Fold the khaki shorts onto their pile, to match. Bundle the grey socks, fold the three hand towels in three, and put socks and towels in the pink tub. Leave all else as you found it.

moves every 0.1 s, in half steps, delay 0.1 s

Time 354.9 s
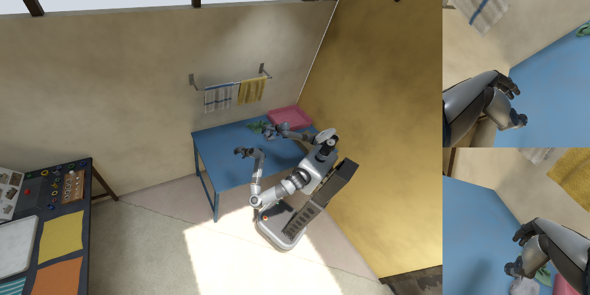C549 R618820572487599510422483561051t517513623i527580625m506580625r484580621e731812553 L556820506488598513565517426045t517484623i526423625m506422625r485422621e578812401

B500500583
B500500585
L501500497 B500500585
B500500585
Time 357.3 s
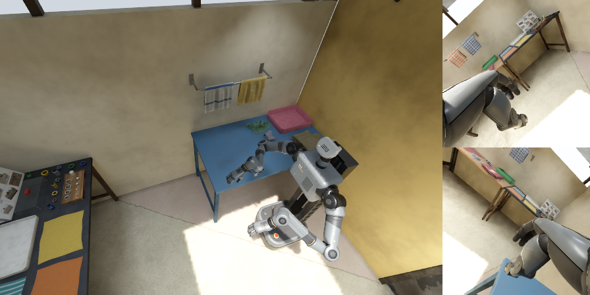C549 R542820442484598493410482460051t517513623i527580625m506580625r484580621e609812530 L570820356483598496596517523045t517484623i526423625m506422625r485422621e676812325

B511500500
B518500500
B524500500
B530500500
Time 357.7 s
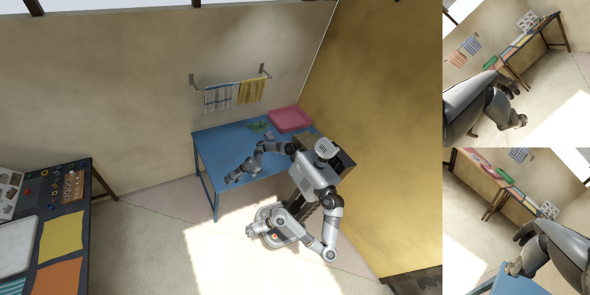C549 R537819440483598493410482460051t517513623i527580625m506580625r484580621e605812529 L565819354483598496596518523045t517484623i526423625m506422625r485422621e672812324

B536500500
B542500500
B547500500
B551500500
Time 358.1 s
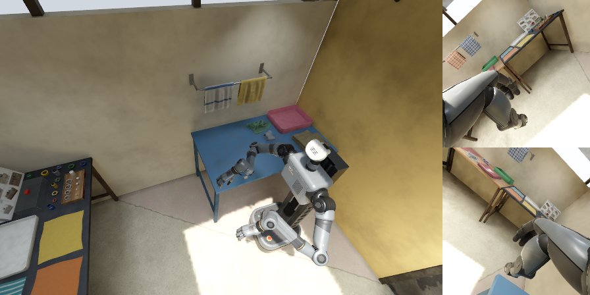C549 R521820435484598493410482460051t517513623i527580625m506580625r484580621e591812524 L549819349483598496596518523045t517484623i526423625m506422625r485422621e658812319

B555500500
B559500500
B563500500
B566500501
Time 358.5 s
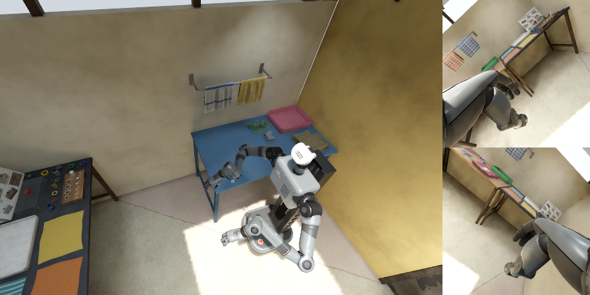C549 R497820427484598493410482460051t517513623i527580625m506580625r484580621e568812516 L525820341483598496596518523045t517484623i526423625m506422625r485422621e635812311

B568500501
B570500501
B571500500
B573500500
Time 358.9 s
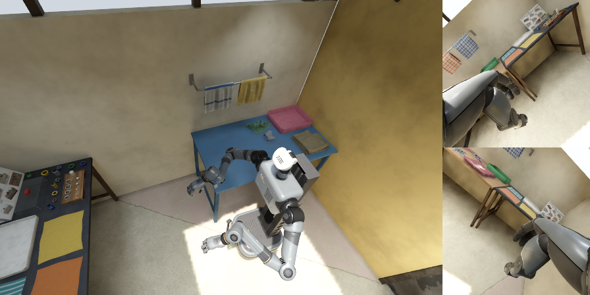C549 R468820417484598493410482460051t517513623i527580625m506580625r484580621e539812507 L497820331483598496596517523045t517484623i526423625m506422625r485422621e607812302

B573500500
B571500501
B570500501
R503498501500502500500 B569500501
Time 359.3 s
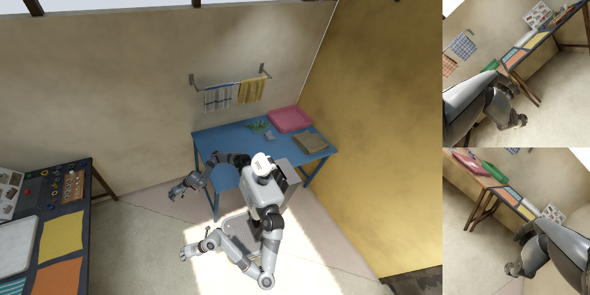C549 R437820407484598493410482460051t517513623i527580625m506580625r484580621e509812497 L466820321483599496596517523045t517484623i526423625m506422625r485422621e576812292

B567500500
B564500500
B561500500
B558500501
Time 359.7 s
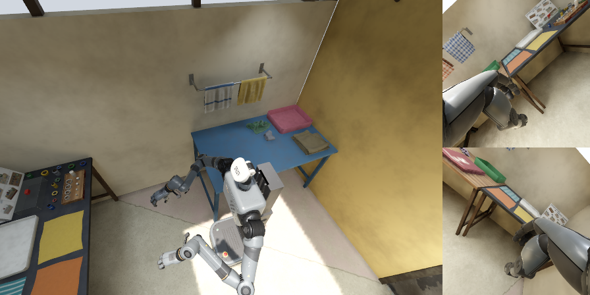C549 R410820397484598493410483461051t517513623i527580625m506580625r484580621e480812487 L438820311483599496596517523045t517484623i526423625m506422625r485422621e548812282

B554500501
B550500500
B545500500
B539500500
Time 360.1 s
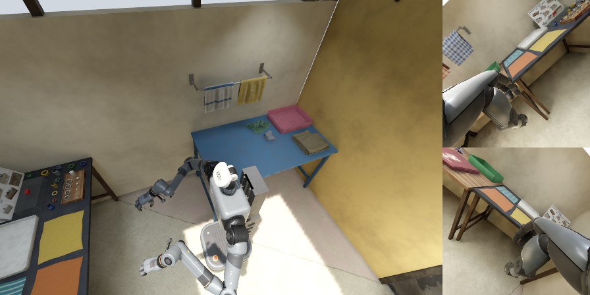C549 R387820389484598493410483461051t517513623i527580625m506580625r484580621e457812479 L416820304483599496596517523045t517484623i526423625m506422625r485422621e525812274

B534500500
B528500500
B522500500
B516500500
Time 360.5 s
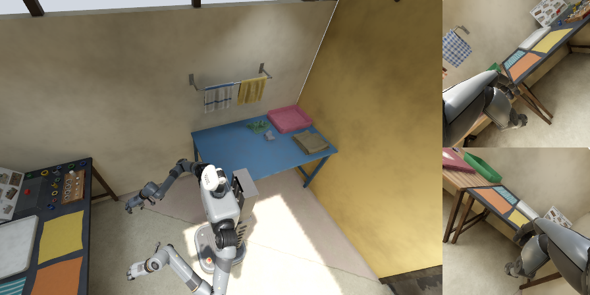C549 R374820385484598493410483461051t517513623i527580625m506580625r484580621e443812474 L403820299483599496596517523045t517484623i526423625m506422625r485422621e511812269

B510500500
hold
hold
hold
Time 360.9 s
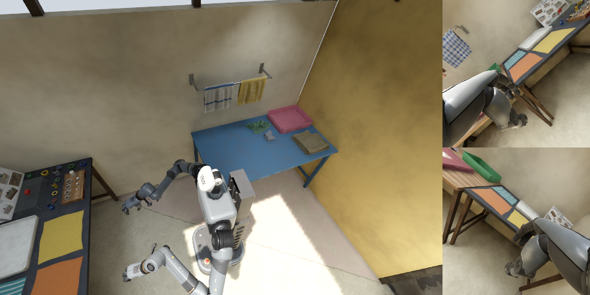C549 R371820384484598493410483461051t517513623i527580625m506580625r484580621e438812472 L400820298483599496596517523045t517484623i526423625m506422625r485422621e506812268

B504500497
B513500489
B525499477
B537499465
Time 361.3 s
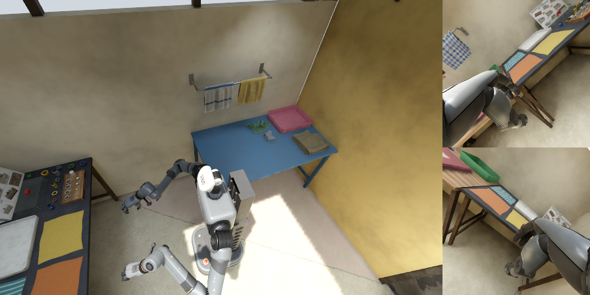C549 R368819386483598493409482462051t517513623i527580625m506580625r484580621e437812473 L396819299483598496596518522045t517484623i526423625m506422625r485422621e503812267

R492504503 L491504501 B547498458
L492504503 B555498452
B560497447
R498502501 L497500502 B562497445
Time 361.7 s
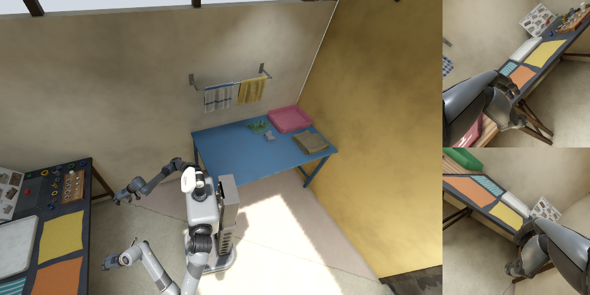C549 R348819401483598496405482475051t517513623i527580625m506580625r484580621e429812477 L363820311482598498598518508045t517484623i526423625m506422625r485422621e469812265

R499502503 B562497445
B560497448
B555497452
B547498460
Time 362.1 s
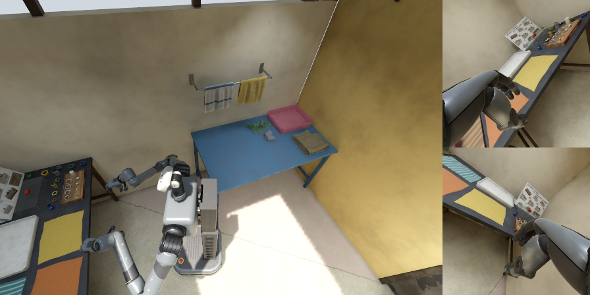C549 R326820423483598499402483491051t517513623i527580625m506580625r484580621e420812484 L326820332483599501598517492045t517484623i526423625m506422625r485422621e423812268

B537499469
L508496497 B526499478
R505496497 B513499488
L507496496 B507499500
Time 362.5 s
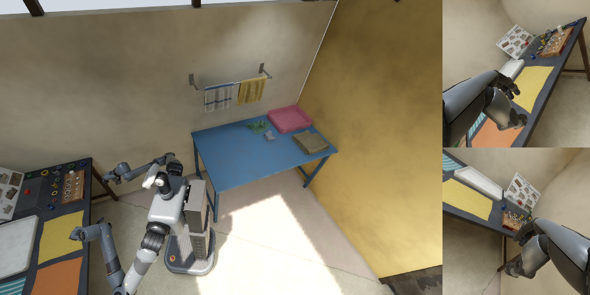C549 R316820436483599500401483500051t517513623i527580625m506580625r484580621e414812489 L308820346483599503597517483045t517484623i526423625m506422625r485422621e395812274

R507494496 B511500513
B523500527
R491504497 B536501541
L489508498 B547502552
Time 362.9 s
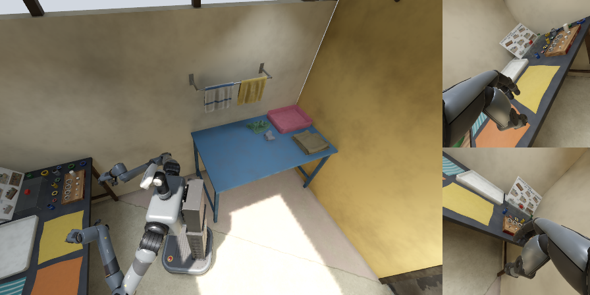C549 R308819429482598499402482496051t517513623i527580625m506580625r484580621e405812488 L304819339482598502598518487045t517484623i526423625m506422625r485422621e392812273

B555503560
B560503565
R502498496 L502498496 B563504569
B562504569
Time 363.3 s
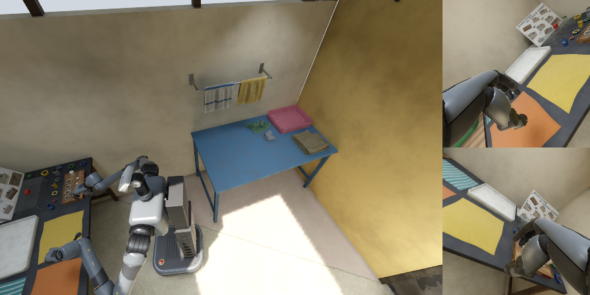C549 R275820402483598496404482478051t517513623i527580625m506580625r484580621e363812479 L288820313483598499598517505045t517484623i526423625m506422625r485422621e387812265

B559504565
B555504558
B547503550
B537502538
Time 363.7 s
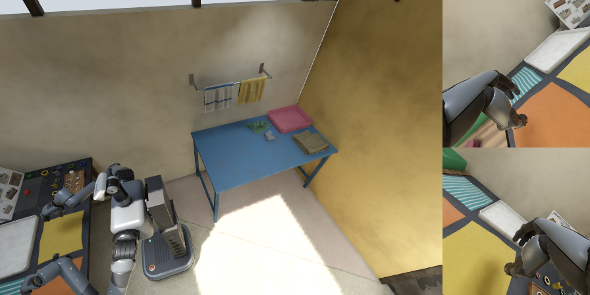C549 R248820367484599493410483460051t517513623i527580625m506580625r484580621e318812459 L278820282483599496595517524045t517484623i526423625m506422625r485422621e385812254

L505496504 B525501525
R506496506 B513501512
R505496508 L504496507
hold
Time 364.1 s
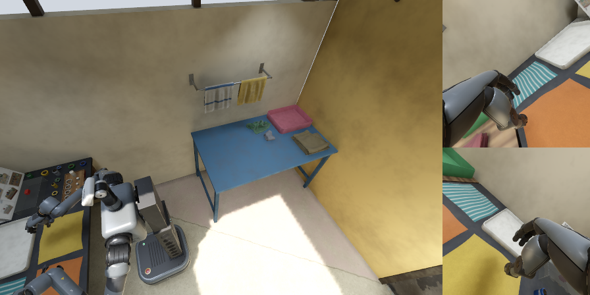C549 R239820354485599492413483454051t517513623i527580625m506580625r484580621e300812448 L275820271484599495594517531045t517484623i526423625m506422625r485422621e384812249

hold
hold
hold
hold
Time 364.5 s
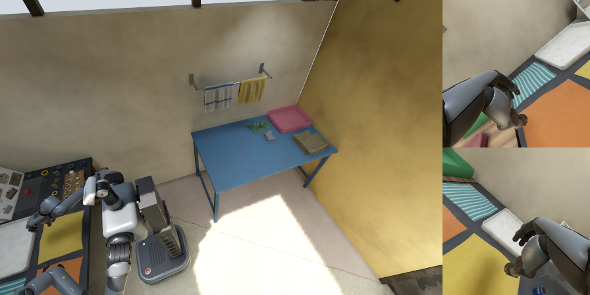C549 R240820355484598492413482454051t517513623i527580625m506580625r484580621e300812448 L275820272483598494594517530045t517484623i526423625m506422625r485422621e384812250

L501498502
hold
hold
R498500501 L499500503i500501500r500501500 B500500500
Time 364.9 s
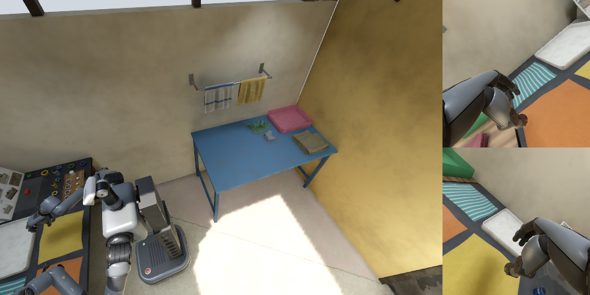C549 R240820355484598492413482454051t517513623i527580625m506580625r484580621e300812448 L275820272483598494594517531045t517484623i526423625m506422625r485422621e384812250

R490502507500494500500t500505500i500495500m500495500r500495500 L499502517500506500500t500495500i500505500m500505500r500505500
R479504516502486499500 L501504535499512498500
R470506527502478499500t500505500i500495500m500495500r500495500 L502506558501520497500i500505500m500505500r500505500
R460508533502474499500t500504500i500495500m500495500r500495500 L500508577501526497500t500500501i500501500m500500501
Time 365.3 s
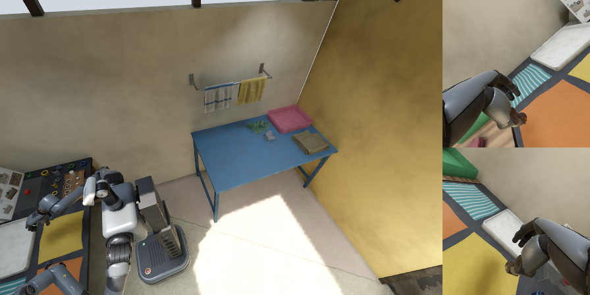C549 R237820357485599492417483447042t517517623i526576625m506576625r485576621e301811450 L275820277484599495595517525037t517480623i526427625m506427624r485426621e383812250

R456510536502470496500t500504500i500496500m500495500 L499510582501528497500t500494499i500505499m500502499
R458510534502470496500i500497500m500497500 L497512580499526496500t500499500i500501500m500502500
R460510531502470499500t500507499i500496499m500498499 L497512580499526496500t500496499i500503499
R462510530502470499500t500501500i500499500m500499500 L496512582501528497500t501490498i500505499m500504499
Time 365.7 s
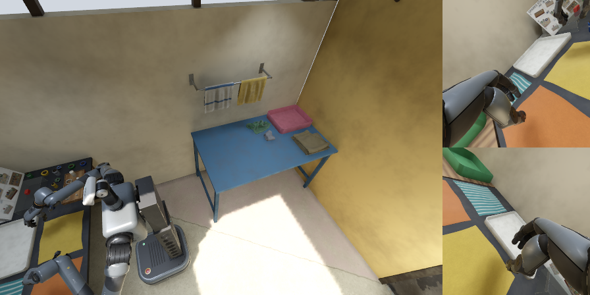C549 R228823365490599491430486430034t517521623i526571625m506571625r485572621e301806455 L275823295486599498599514505031t517477623i526430624m506429624r485428621e378814252

R464512528503472498500t500505499i500497500m500498500 L493514581501528497500t500501500i500499500m500499500
R467514526503472498500t500498501i500501501m500500501 L493514581502528496500t500503501m500499500
R470514524503470498500m500501500 L492514579502528496500
R475514521502470499500 L489516579501528497500
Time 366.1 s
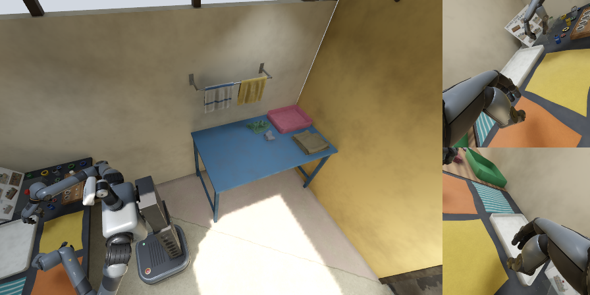C549 R220826371493599491447489416030t517524623i526570625m506570625r485572621e299801456 L274826313489599501598511483030t517476623i526430624m506429624r485428621e369815256

R479514519502470499500t500499500i500501500 L487516580501528497500
R481516515503470498500 L485516579501526497500
R486516511503472498500 L485516579499526496500
R489516509502474499500 L482518579498528497500
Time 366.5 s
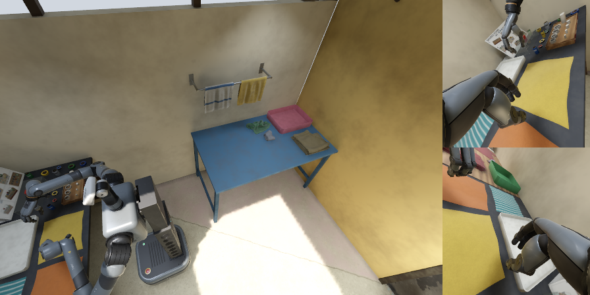C549 R215830374497600492468491406033t517522624i526571625m506571624r485572621e295799453 L271830331492600503593509463031t517477624i526429624m506429624r485428621e359816261

R489518509500474500500 L482518579498528497500
R489520509500474500500 L482520579498528497500
R491522508503476501500 L481520581498528497500
R491522508503476501500 L479520581496528498500
